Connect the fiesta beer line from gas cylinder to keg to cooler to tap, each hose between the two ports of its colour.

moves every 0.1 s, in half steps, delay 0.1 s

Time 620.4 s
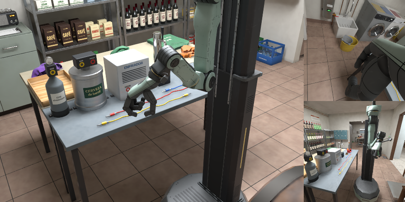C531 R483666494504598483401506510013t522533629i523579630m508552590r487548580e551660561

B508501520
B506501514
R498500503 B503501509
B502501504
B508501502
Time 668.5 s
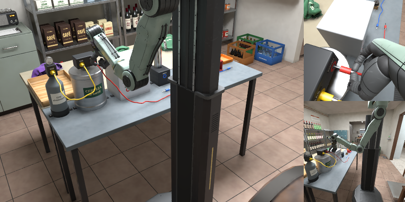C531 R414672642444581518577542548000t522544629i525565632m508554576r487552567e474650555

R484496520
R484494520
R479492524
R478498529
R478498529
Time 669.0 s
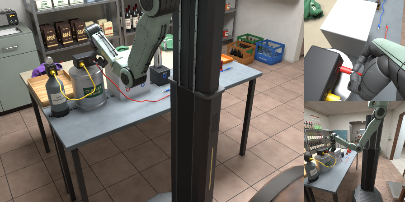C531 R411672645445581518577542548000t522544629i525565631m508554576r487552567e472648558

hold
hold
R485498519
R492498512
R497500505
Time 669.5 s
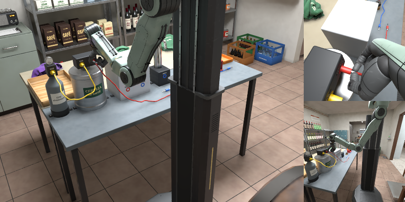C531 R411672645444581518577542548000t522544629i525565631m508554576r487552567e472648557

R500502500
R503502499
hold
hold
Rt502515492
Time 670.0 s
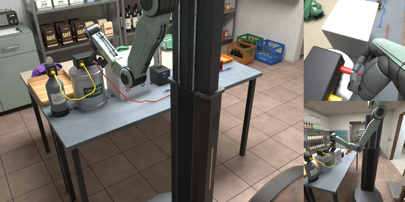C531 R411672646444581518577542549000t522544629i525565631m508554576r487552567e473649557

Rt501510495i502491494m500500503r500499503
Rt500499498i500504498m500498508r500497507
Rt500491501i499513499m500499509r500499509
Rt499489502i498515500r500499507
Rt499489502i498512501m499500507r500499506
Rt500496499i499504500
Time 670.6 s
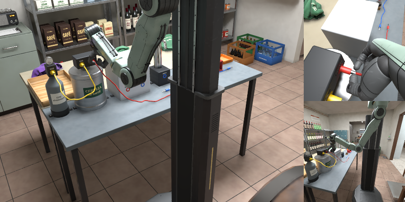C531 R411672645444581518577542549011t522535630i523578631m508552585r487550576e473649557

Rt500500499
Rt500502499r500500501
hold
R501496498
R512482496
R527466489
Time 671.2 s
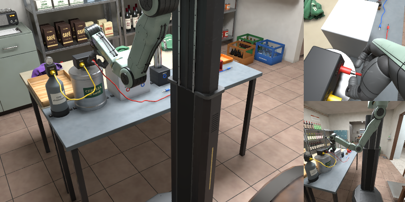C531 R412671645444581518577542549013t522533629i523580630m508552590r487549580e473649557

R541466472502502497500
R550478451504506493500
R555504426507510490500
R558532407510514485500
R553554400512516482500
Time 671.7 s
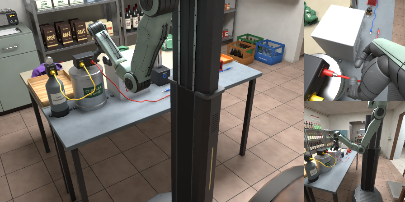C531 R425667632450583525582535546013t522533629i523580630m508552590r487549580e482655544

R549568403511516481500
R544578409508516481500
R537588416506516480500
R529596428503516481500
R523598441502514482500
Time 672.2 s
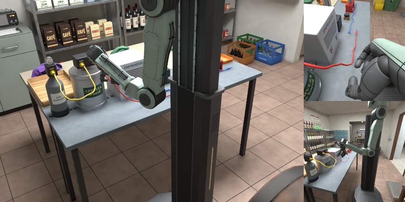C531 R438688608471587539593516535013t522533629i523580630m508552590r487549580e497660525

R512586467499510487500
R502564494497506493500
R499534504498504496500
R499510502
hold
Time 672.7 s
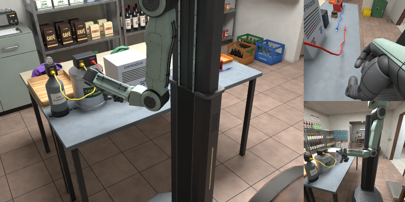C531 R440705603482589541596507527013t522533629i523580630m508552590r487549580e497660525

hold
hold
hold
B498500499
B491500495
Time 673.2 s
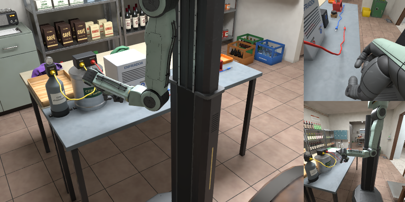C531 R440705602481589541596507527013t522533629i523580630m508552590r487549580e497660525

B482500488
B472500482
B464501477
R507500504 B456501472
B451501470
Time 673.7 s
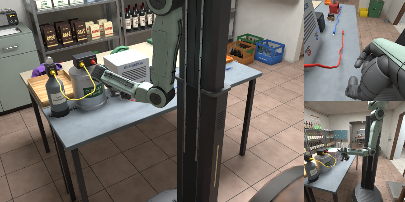C531 R456705616484589542597507521013t522533629i523580630m508552590r487549580e510660537

B446502467
B443502464
B441502465
B441502465
B443502465
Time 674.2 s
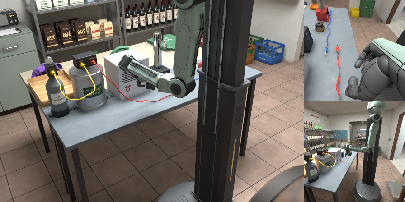C531 R489705639489589543599507510013t522533629i523580630m508552590r487549580e531660552

B446502467
B450502470
B456501474
B464501480
B472501483
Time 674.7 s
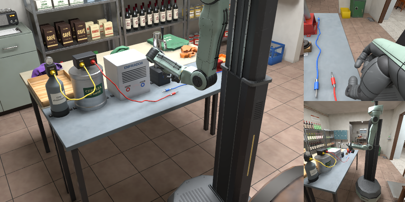C531 R529705660494590544600508497013t522534629i523580630m508552590r487549580e560660569

R494500498 B482501489
B491500495
hold
R497500498
hold
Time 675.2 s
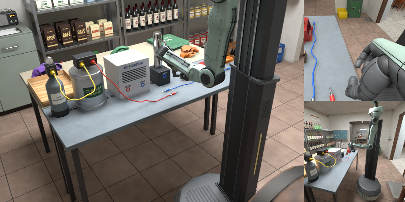C531 R538705664496589545600508494013t522534629i523580630m508552590r487549580e565660571

hold
R500500500
R488500504498504499500
R472506505498508499500
R460534509497510498500
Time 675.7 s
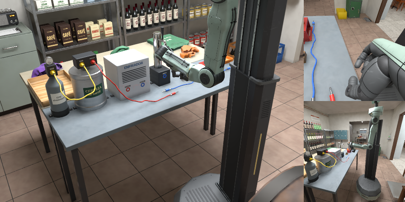C531 R537705664497590544599507492013t522534629i523580630m508552590r487549580e564660573

R453562512493512496500
R456572511493514496500
R460570509495512497500
R466566508495510497500
R473560511494508498500
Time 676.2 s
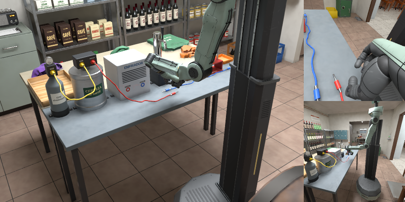C531 R525723667506591540598502480013t522534629i523580630m508552590r487549580e548656588

R479554513494506498500
R487548515496504499500
R494536513497504501500
hold
R502502501499500502500
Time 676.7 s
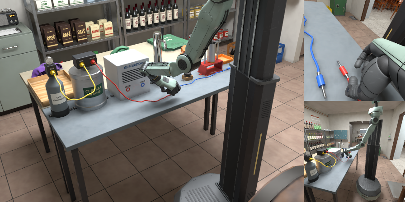C531 R521736670510593537597500474013t522534629i523580630m508552590r487549580e539650597

hold
hold
R502508511t500499500i500501500
R504518522
R503524521
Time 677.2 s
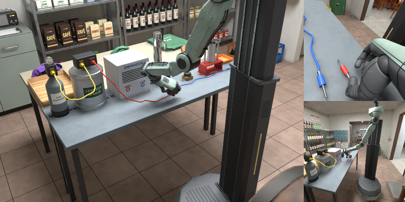C531 R521737672510593536597500474014t522533629i523580630m508552590r487549580e538649600

R502526511
R501524503
R501520498
R500510500
hold
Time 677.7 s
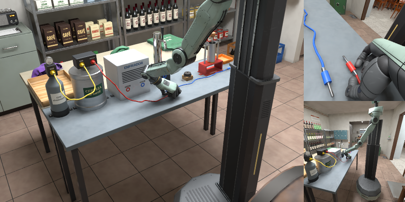C531 R522743674510593536597500474014t522533629i523581630m508552590r487549580e534646604

Rt500499500
hold
Rt500501500i500498500
Rt500504500i500495500
hold
Rt500504500i500495500
Ri501495500
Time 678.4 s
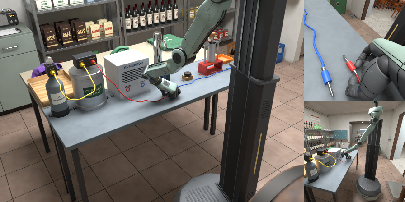C531 R522743674509593536597500474009t522536628i523577630m508552590r487549580e534646604

Ri501495500
Rt500502500i501495500
Rt500503500i500501500
Ri499502500
Rt500503501
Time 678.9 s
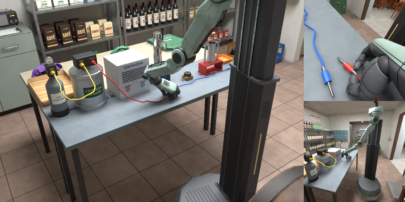C531 R522743674509593536597500474005t522539628i524573631m508552590r487549580e534646604

Rt500503501
Rt500504500
Rt500504500
hold
Rt499503500
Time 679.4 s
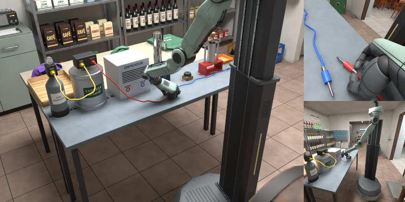C531 R522743674509593536597500474001t523543629i524574631m508552590r487549580e534646604

hold
Rt499503500
hold
Rt500503500
Rt500503500
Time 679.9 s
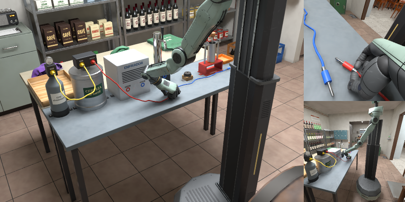C531 R522743674509593536597500474000t522546629i524574631m508552590r487549580e534646604

hold
Rt500503500
Rt500500499i501497499
Rt501505496i502492496m500500497r500500497
Rt501510494i502488494m501500496r500500496
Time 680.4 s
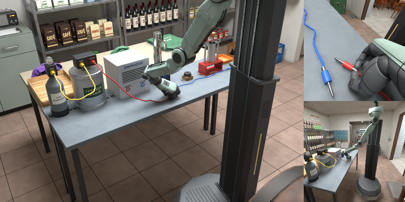C531 R522743674509593536597500474000t523548629i524574631m508552590r487549580e534646604

hold
Rt501505498i501494498m500500496r500500497
Rt501503499i501496499m500500496r500500497
Rm500500496r500500497
Rt501504498m500500496r500501497
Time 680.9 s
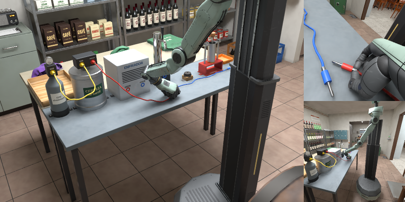C531 R522743674509593536597500474000t522548628i524572630m508552583r487549574e534646604

R500498500m500500496r500501497
R500488500500498500500i500495498m500500496r500501497
R495478497502496501500m500500497r500501497
R480470484504490501500m500501498r500501497
R461466472508482503500m500501498
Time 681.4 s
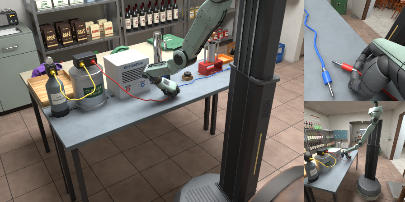C531 R521740674508593537597501476000t522548628i524572630m508552577r487550569e538649599

R445472463511474505500t501506497i501494497m500502499r500501499
R438484460514470507500t501507496i501492496m500501499
R436492462513468509500t501509496
R438494463512466511500t502510495i502490495
R439496466512466511500t502511495i502489495
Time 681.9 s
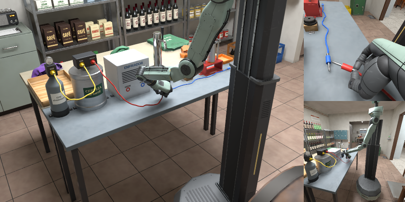C531 R504734664492588547600508503000t522549628i524571630m508554576r487551568e544655584

R440500467511466512500t502511494i502489494
R439500469509468511500
R438502470508468513500i502489494
R437504472510466514500t502510495i502490495
R437506472508466513500i502489495
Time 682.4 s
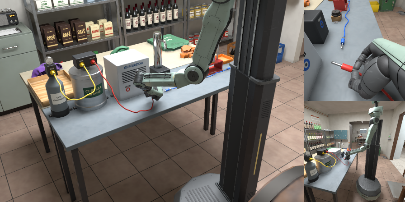C531 R486734656467581549592516535000t522549628i524571630m508554576r487551568e550658576

R435506475507466514500t502511494
R436508481504468515500i502489494
R442510493504474512500
R452510504503482509500
R472508505501490506500
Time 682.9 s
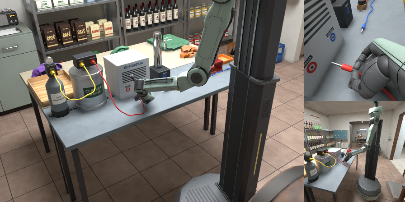C531 R469735651447574542578523558000t522549628i524571630m508554576r487551568e550658574

hold
Rt502510495i502490495
Rt501506497i501494497r500501499
Rt501504498i501495498
R498500503
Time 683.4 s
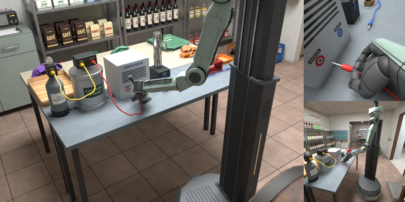C531 R465736652443572540575524562000t522549628i524571630m508554576r487552567e549658575

R485496512
R475492519
R477490520
R486494517
R494502513
